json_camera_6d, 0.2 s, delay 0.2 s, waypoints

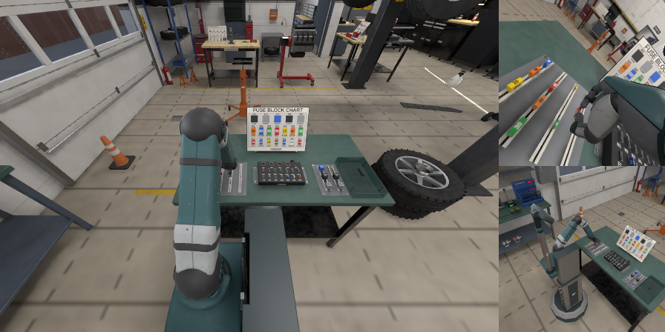R -105 39 967, 0 69 73, 5 -73 69, 6, tips 18 32 107, 18 61 108, 6 45 62. Base. Head -90 47. Camera 817, 0 -69 -73
{"arm": {"position": [-0.105, 0.039, 0.967], "rotation": [-0.999, -0.036, 0.038, 0.052, -0.726, 0.686], "gripper": 0.006, "thumb": [0.018, 0.032, 0.107], "index": [0.018, 0.061, 0.108], "middle": [0.006, 0.045, 0.062]}, "base": [0.000, 0.000, 0.000], "head": [-1.570, 0.814]}

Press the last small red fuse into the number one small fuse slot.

{"arm": {"position": [-0.103, 0.038, 0.966], "rotation": [-0.999, -0.037, 0.037, 0.052, -0.725, 0.686], "gripper": 0.000, "thumb": [0.019, 0.036, 0.104], "index": [0.019, 0.055, 0.106], "middle": [0.006, 0.045, 0.062]}, "base": [-0.065, 0.000, -0.001], "head": [-1.570, 0.814]}
